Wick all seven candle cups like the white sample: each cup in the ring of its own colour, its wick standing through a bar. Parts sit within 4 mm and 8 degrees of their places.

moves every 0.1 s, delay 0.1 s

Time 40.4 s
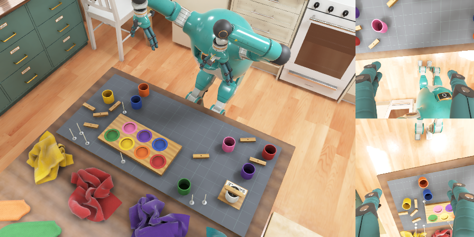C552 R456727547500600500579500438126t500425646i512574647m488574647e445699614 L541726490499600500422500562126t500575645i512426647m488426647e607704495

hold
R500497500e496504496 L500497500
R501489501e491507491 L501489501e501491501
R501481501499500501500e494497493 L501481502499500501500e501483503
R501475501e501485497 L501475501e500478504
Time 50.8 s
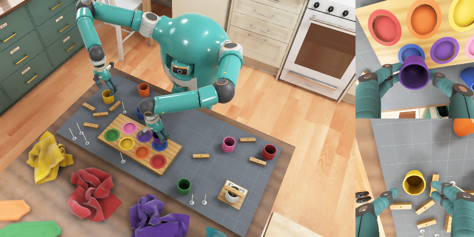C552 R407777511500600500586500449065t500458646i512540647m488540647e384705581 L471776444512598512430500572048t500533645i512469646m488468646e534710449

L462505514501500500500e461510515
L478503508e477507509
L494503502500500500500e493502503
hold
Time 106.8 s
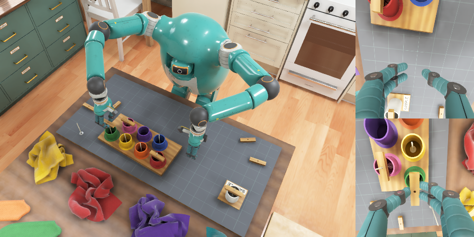C552 R420767451501600499447500415013t500485646i512515647m488515647e412699526 L521770417499600499545502589028t500523645i512478647m488478646e587707449

L551508501501498499500
L551508500501498500500
L552508500500498500500
L552508501500498500500
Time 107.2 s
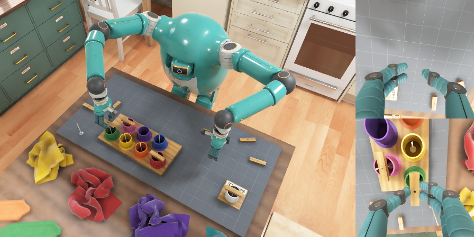C552 R420767451501600499447500415013t500485646i512515647m488515647e412699526 L547774417499600499542501591028t500523645i512478647m488478646e609708460

L551508501
L551508501500498500500
L551509501500498500500
L552509501501498499500
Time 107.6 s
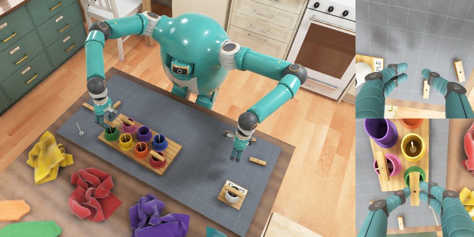C552 R420767451501600499447500415013t500485646i512515647m488515647e412699526 L567777417498600499540501592028t500523645i512478647m488478646e619708469

L550510501500498499500
L545512500500498500500
L536513500e511503515
L521509500
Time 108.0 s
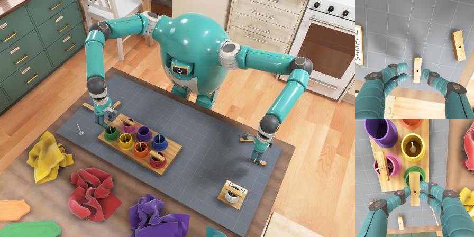C552 R420767451501600499447500415013t500485646i512515647m488515647e412699526 L588782417499600500537501593028t500523645i512478647m488478646e627708479

hold
hold
hold
R501506500500498501500 L499510500
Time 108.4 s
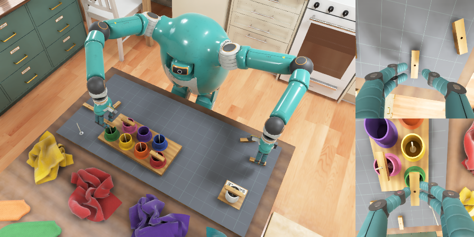C552 R420767451501600499447500415013t500485646i512515647m488515647e412700526 L591784417499600500537501593028t500523645i512478647m488478646e629709481

R501513500500496502500 L499519500500499499500
R501520499e502504496 L499520500
R501523499 L500515500t500496500i500505500m500504500
R501519499 L500510500t500495500
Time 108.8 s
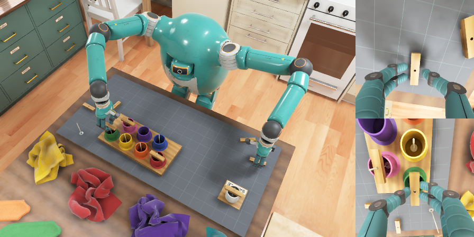C552 R420774451500600499450499413013t500485646i512515647m488515647e412701525 L591791417500600500536500593028t500523645i512478647m488478646e627709479

R500513500 L500505500i500505500m500504500
R498506502 L500502500t500495500i500506500m500504500
R497502503501500501500 Lt500495500i500506500m500504500
R498500501503500505500 Lt500495500i500506500m500504500
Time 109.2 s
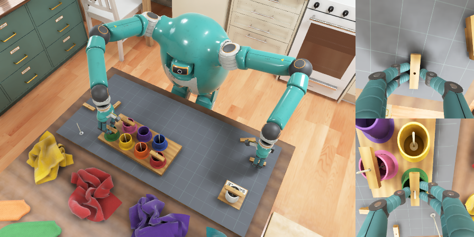C552 R420779451500600499450499413013t500485646i512515647m488515647e412703524 L591793417500600500536500593017t500517645i512484647m488483646e627709478

R501500499505500508500t500508497i500494498m500494498 L498498500t500499500i500502499m500501500
R503500498504500506500t500503499i500498499m500498499 L487491502500501500500t500496498i500504498m500502499
R502500498502500503500t500499500i500501500m500501500 L474483505499502499500t500493497i500506497m500505498
R500499500t500498500i500502500m500502500 L461481508499502499500t500490496i500507497m500506498
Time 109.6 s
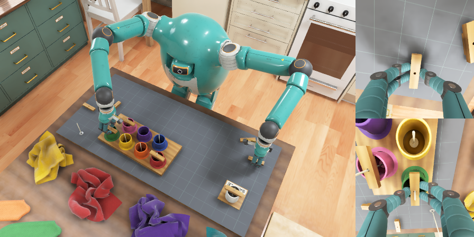C552 R420779451491599505450500413014t500484646i512516647m488515647e416703521 L587790418500600499537501593015t500516646i512485647m488484647e627709478

R499496500500500501500t500497500i500503500m500503500 L454483509500502499500
R500488500t500496500i500504500m500504500 L451485509500502499500i500507498m500506498
R500479500t500494500i500505500m500506500 L451486509500502499500
R498474500i500504499 L451486509500502499500
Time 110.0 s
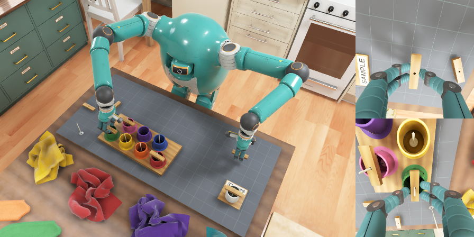C552 R420774451490599505450499413023t500479646i512520647m488520647e417701521 L564782422502600498541501591014t500515645i512485647m488484646e620709470

R493475501499500499500t500502499i500498499m500498499 L450487509500502499500
R477485504497500497500t500507498i500494498m500494498e489493512 L450488510500503499500e470496476
R460495506496500496500t500505500i500496500m500495500 L450487509499503499500e467493477
R452501508495500496500t500504500i500496500m500496500 L450487509499502499500
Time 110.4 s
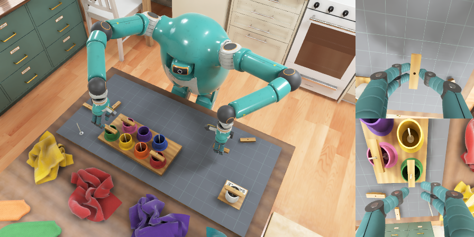C552 R413767452492600502450498413019t500482645i512518646m488518646e415698524 L545777426504600498544500590014t500515645i512485647m488484646e611708461

R451503508494499496500t500502500i500499500m500499500 L450488509500502499500
R452504507494499496500t500501500i500498500m500498500 L450488509500502499500
R453506507495500496500t500503499m500498499 L451487509499502499500
R457506507496500497500t500500501m500499500e488511509 L451487509499503499500e456491486
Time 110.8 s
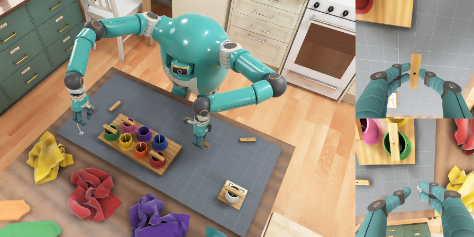C552 R391768455499600494450494413015t500484645i512516646m488516646e404702532 L523771430506600497546500589014t500515645i512485647m488484646e594706452

R465505506496500498500t500500501e492507506 L450488509
R480502503t500499500e496505503 L450489509499502499500
L450490509499503499500
L450492509
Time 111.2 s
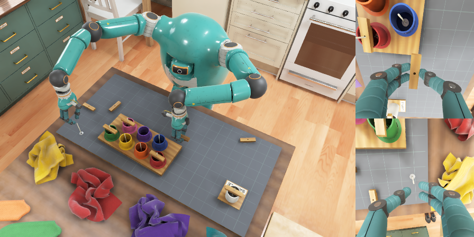C552 R379770457502599489450491414014t500484646i512515646m488515646e400706535 L501766434508600496550500587014t500515645i512485647m488484646e573702447

L451494509499502500500
R500500500 L457500509499502499500
L465506507499502499500
L481506503
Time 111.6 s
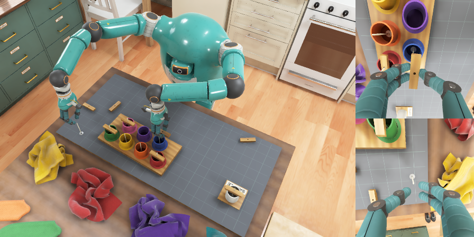C552 R379770457501599489450491414014t500484645i512515646m488515646e400706535 L481765439509599495552500585014t500515645i512485647m488484646e552703447

L494503501
hold
L501500500
hold
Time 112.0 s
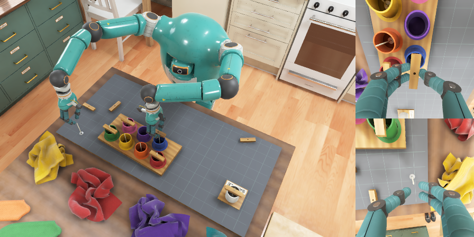C552 R379770457501599489450491414014t500484645i512515646m488515646e400706535 L477766439509599494553500585014t500515645i512485647m488484646e547704447

hold
R500512500 L500507500500498500500t500493497
R500522500 L501514501499497500500t500494498i500506498m500505499e499503499
R499523500500500499500 L501521500499498500500m500504499e499506498
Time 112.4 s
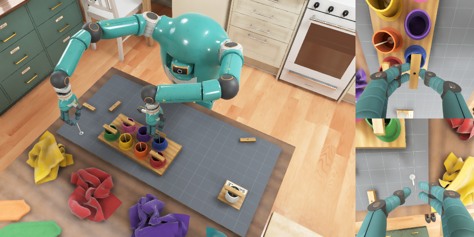C552 R379773457501599490450492414014t500484645i512515646m488515646e400707535 L478768439509599494551500586014t500515645i512485647m488484646e547704447

R499516500t500503500i500497500m500497500 L501523499t500495498e498507498
R500510500t500504500i500496500m500496500 L501520500i500505498e500507498
R501505500i500496500m500496500 L501512500e498507498
Rt500504500i500496500m500496500 L499506501e498504499
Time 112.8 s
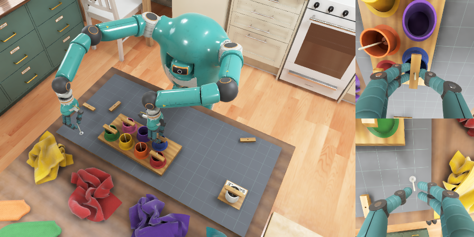C552 R379780457502599490450492414008t500487645i512512646m488512646e399711534 L478777439509599494550501586014t500516645i512485647m488484647e547708446

Rt500504500i500496500m500496500 L497501502m500503499
Rt500504500i500496500m500496500 L499500501503500504500t500495499i500504499
Rt500504500i500495500m500495500 L501500499505500508500t500497499i500503499
Rt500504500i500495500m500495500 L503501498504500507500t500499500i500501500m500501500
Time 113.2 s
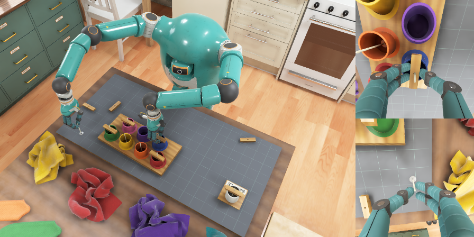C552 R379780458502599489450492414000t500491645i512509646m488508646e399711535 L477777439505600496550501586014t500516646i512485647m488484647e547708446

R501497500t500501500i500499500m500499500 L502500499502500504500t500501500i500499500m500499500
R501483500t500504499i500497499m500498499 L500499500t500502500i500498500m500498500
R504466500t500503498 L500496500t500503500i500497500m500496500
R512456499t500504498i500496498m500497499e507477503 L500486500t500504500i500496500m500495500
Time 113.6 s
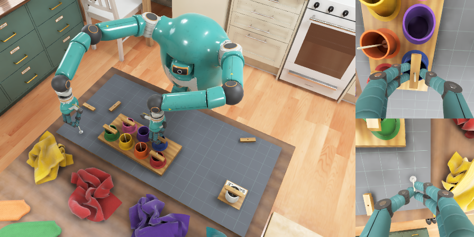C552 R380772457502599489450492414000t500494645i512507647m488505646e399708535 L478777439500600499550501586019t500518646i512483647m488482647e552709445

R521455498e509475502 L502476500t500505500i500495500
R532460498t500503499e510474501 L507473500500499500500
R540468497 L515477501501497500500
R546477496i500497499 L531488503501495500500
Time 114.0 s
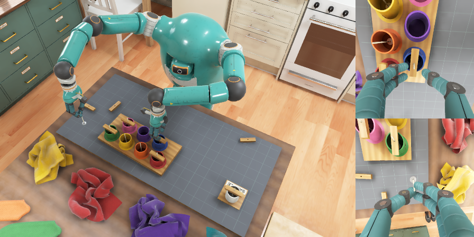C552 R391756456502599489450491414000t500494645i512506646m488504646e402699536 L480767439500600499549501587027t500523646i512479647m488478647e554705446

R550484496 L547499504500493500500
R552490496 L554505504500492500500
R553495496e514486495 L554506504500492500500
R552499495 L553508504501492499500
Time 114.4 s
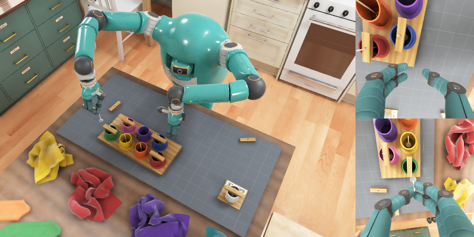C552 R413750454502599489450492414000t500494645i512506646m488504646e407692536 L500767441499600499540501592028t500523646i512478647m488478647e572704446

R552501496 L553508504501492499500e551500515
R552503496 L553508504500492500500e550501519
R553505496 L553508504500492500500e549501523
R552510495 L553509504501492500500e547504526
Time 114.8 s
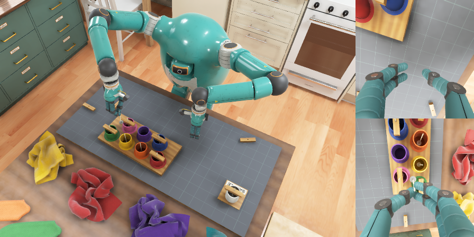C552 R436750452502599489450492414000t500494645i512506646m488504646e414687531 L524771443499600499528501596028t500523646i512478647m488478647e595704453

R549514496 L553508504501492500500
R539522497 L553509504500492499500
R526525498 L552509504500492499500
R513517499 L552509504500492500500
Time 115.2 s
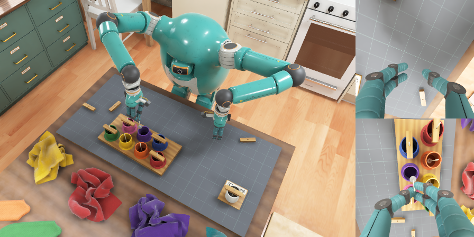C552 R456758451502599489450492414000t500494645i512506646m488504646e422688524 L548775444499600499516501599028t500523646i512478647m488478647e616706466

L553510504500492500500
L553510504500492500500
R499500500 L551511503500492500500e524505542
L546513503500493499500e518506536
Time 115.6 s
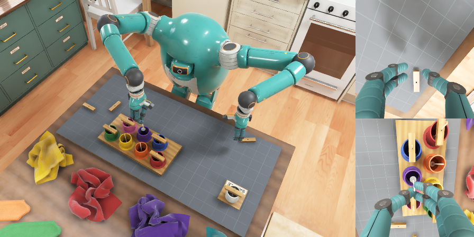C552 R458761451503599489450492414000t500494645i512506646m488504646e424689523 L574780446499600499502501600028t500523646i512478647m488478647e634708490

L538514503500495499500
L522509502
L506502500500499500500
hold
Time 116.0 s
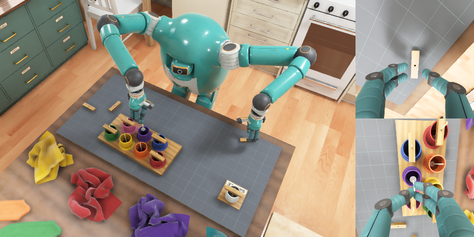C552 R458761451503599489450492414000t500494645i512506646m488504646e423689523 L584784447499600499497501600028t500523646i512478647m488478647e637709498

L499500500
R500502500 L500502500
R500511500e500502499 L500510500
R499522500501500499500e500507495 L499518500501500500500
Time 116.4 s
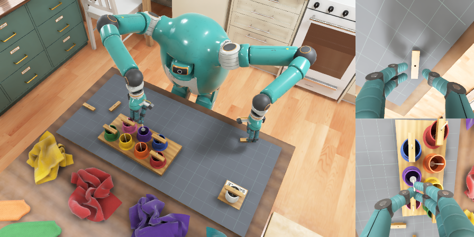C552 R458763451503599489450492414000t500494645i512506646m488504646e423690522 L584785446499600499497501600028t500523646i512478647m488478647e637709498

R499527499 L499519500
R500526499 L500515499t500495500i500505500m500505500
R500520501 L500510500t500494500i500506500m500506500
R500513501t500502499i500497499 L500505500t500494500i500506500
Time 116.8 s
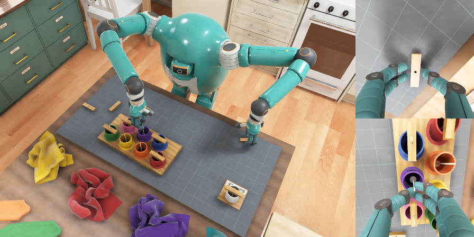C552 R458773451504599490450493414000t500494645i512506646m488504646e423695520 L584792446499600500497500600022t500520646i512481647m488481647e636708495

R500508500t500501500i500499500m500499500 Lt500494500i500506500m500506500
R500504499t500499500i500501500m500501500 Lt500494500i500506500m500506500
Rt500498500i500502500m500502500 Lt500499499i500502499m500503499
R500499500t500496500i500504500m500504500 L498498500t500496498i500504498
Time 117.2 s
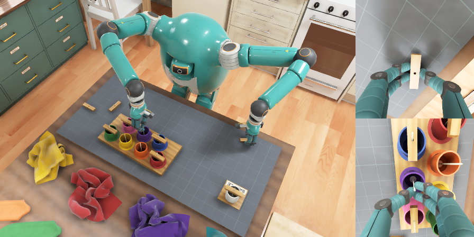C552 R458776451504599490450493414000t500493645i512507647m488505646e422696520 L584793446499600500497500600015t500517647i512485648m488485648e636708495

R500488500t500495500i500505500m500505500 L489488499500502499500t500494497m500503498
R498477502t500493500i500507500m500508500 L477478497500504499500
R486476509t500494500i500505500m500507500 L464477495500506499500i500504499m500504499
R472483517501501500500e484486520 L455481493500507499500
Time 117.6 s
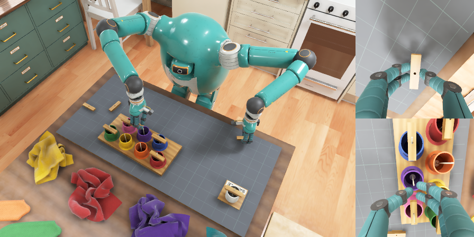C552 R457769451504599490450493414007t500487645i512513647m488510646e422694521 L577786445500600500501500600014t500516646i512485647m488485647e634708492

R461493523502501501500t500491500i500509500m500510501 L450484492500507499500
R456502527502501501500i500508500 L449486492500507498500
R454507528502501500500 L449487492500507499500
R454510528502500500500e472504529 L449489492500506499500
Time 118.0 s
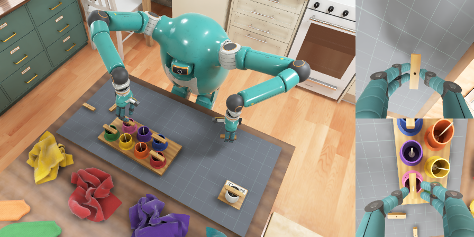C552 R439767462503600492449494414024t500479645i512520647m488520647e412690532 L555779442503600500512500599014t500516646i512485647m488485647e623708474

R455512528502500501500e476503528 L449490493500506499500e458495465
R456511528502501501500e478505528 L449490493499507499500
R455511528502501501500e479507528 L449489492499507499500
R455512528502501501500e481507529 L449490492500507499500
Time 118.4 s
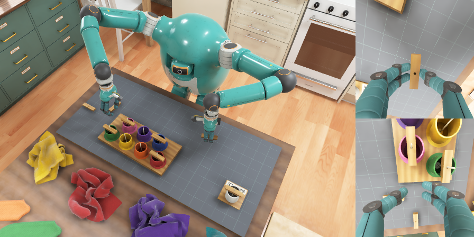C552 R419772475502600494448496415027t500477645i512522647m488521647e400692545 L533774439505600499522500598014t500516646i512485647m488485647e605706458

R455514527503501500500e483509527 L449491492500507499500
R456514527e485510525 L449490492499507499500
R456513527502501501500 L449489492499507500500
R457515527 L450491493500506500500
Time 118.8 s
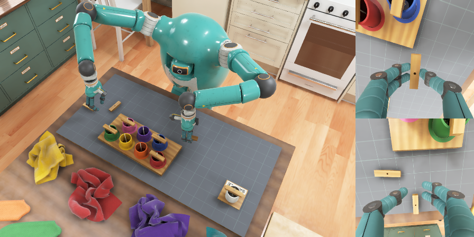C552 R397779489501600498447499415027t500477645i512522647m488521647e391697560 L507770435506600498533499594014t500516646i512485647m488485647e577704447

R461515523501501501500 L449489492499506499500
R468516519 L448490492499507499500
R482510511501500501500 L449491492499507499500
L450492492499507499500
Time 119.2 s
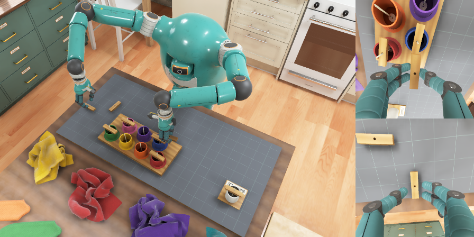C552 R383785497500600499446500416027t500477645i512522647m488521647e387701567 L487766432508600497541499591014t500516646i512485647m488485647e559704446

L449494492499507500500e445501511
L450497492499507500500
R500500500 L455502493498506500500
L464509495498504500500
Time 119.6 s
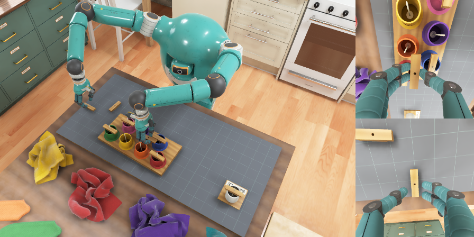C552 R383785497500600500446500416027t500477645i512522647m488521647e387701567 L462764429509600495552499585014t500516646i512485647m488485647e530707452

L481508497499502500500
L495502498
hold
hold
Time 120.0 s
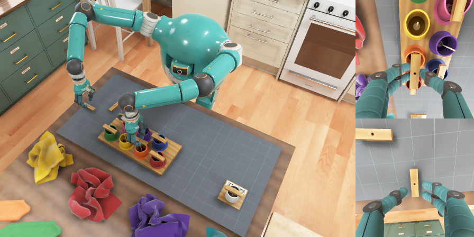C552 R383785497500600500446500416027t500477645i512522647m488521647e387701567 L457766428509599495553500585014t500516646i512485647m488485647e523709454

R500510500e500502496 L499507500499499500500t500493498i500506498m500505498
R500520500500500499500e500503495 L499514500499498500500t500491497i500508497m500507497
R500520500 L501521500
R499514500t500503501i500496500m500495500 L502523499t500491497
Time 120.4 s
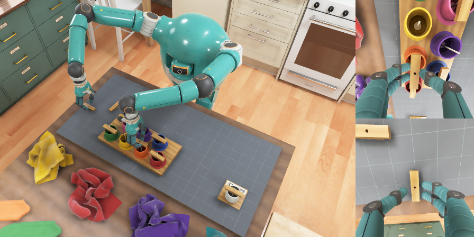C552 R383790497500600500446500416027t500477645i512522647m488521647e387702566 L457770428509599494552501585014t500516646i512485647m488485647e523711454

R500510500t500504501i500495500m500494500 L502521499
R500505500t500504500i500495500 L500512500
R500502500t500506500i500495500m500494500 L498505501
Rt500506500i500495500m500494500 L496502502501500500500
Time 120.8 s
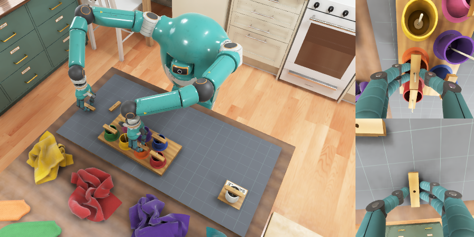C552 R383794497500600500446500416018t500482646i512517647m488516647e387704565 L457777428509599494552501585014t500516646i512486647m488485646e524715453

Ri500495500m500494500 L498500501503500504500
R502498499t500502499i500499499m500498499 L501500500505500508500t500493497i500506498m500505498
R509489491t500505497i500497498m500496497 L503500498504500507500t500498499i500502499m500502499
R518479481499500499500t500509496i500494498m500493497 L502500499502500503500t500501500i500499500m500499500
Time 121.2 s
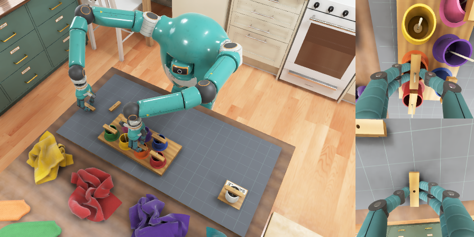C552 R384793497500600500446500416015t500483646i512516647m488514648e387704565 L457778428502600499552500586014t500516646i512485647m488485646e527716451

R525475473t500510496i500493498m500492497 L501499499501500501500t500502500i500498500m500498500
R530476468499500498500e512490475 L500497500t500503500i500496500m500496500
R533476465e515489471 L500486500t500504500i500496500m500496500e500490502
R534477465499500498500e516491471 L501475500t500505500i500494500m500495500
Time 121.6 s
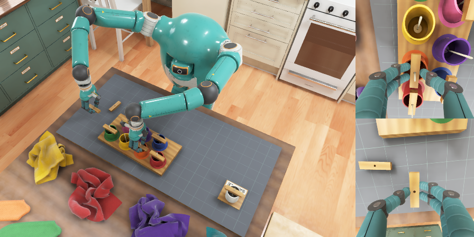C552 R396783484503600498446500416014t500484645i512515647m488514647e391700557 L457776428500600500552500585019t500519646i512483647m488482646e529716450

R534478465e517493472 L506470502i500496500
R534479465499500498500e519496470 L514472505t500503500i500497500m500497500
R535479465499499498500e521495469 L530478508t500509500i500490500m500490500
R535481465499499498500e523496469 L545485513m500491500
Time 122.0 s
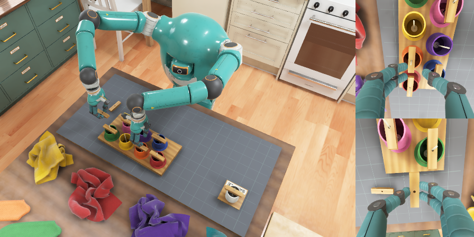C552 R411773468505600497447500415014t500484645i512515647m488514647e398697543 L462764430500600500552500585028t500524646i512478647m488478647e532708451

R535481464498500499500 L552488516
R535483464498500499500 L553491516
R535485463498500498500 L552491516
R534492464499500498500e534506467 L552492516
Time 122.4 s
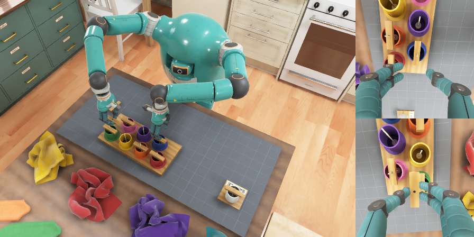C552 R428764450508600495447500415014t500484645i512515647m488514647e413697526 L487758437500600499552501585045t500531646i512469647m488470647e562702446

R529504469499500499500 L553493516
R523513477 L552495516e553496510
R512511488499500499500 L546499515e546497512
L538502512e538501511
